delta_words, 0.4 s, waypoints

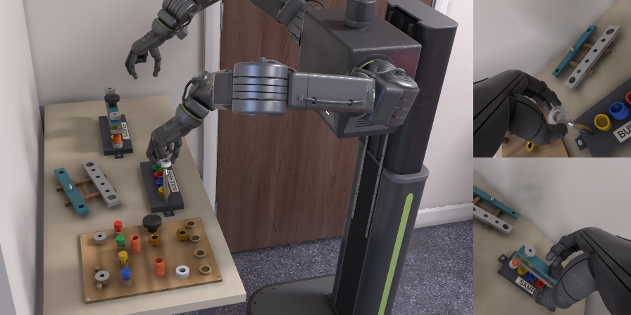R -218 642 1430, 0 100 0, -96 0 -27, 40, tips 13 13 104, 20 66 105, 5 66 105, -9 34 55, -18 32 50. L -135 729 1139, 0 100 0, 96 0 27, 20, tips 12 -24 104, 20 -56 105, 5 -56 105, -8 -34 48, -18 -34 43. Base. Camera 856, 2 53 85, 100 -4 0

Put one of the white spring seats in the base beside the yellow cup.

R near 1 open 1t500500500i500500500m500500500r500500500l501500500 L down 53 tipaway 3 tipleft 1 close 15t502486496i499509498m500507498r500500501l500500500 B500500500
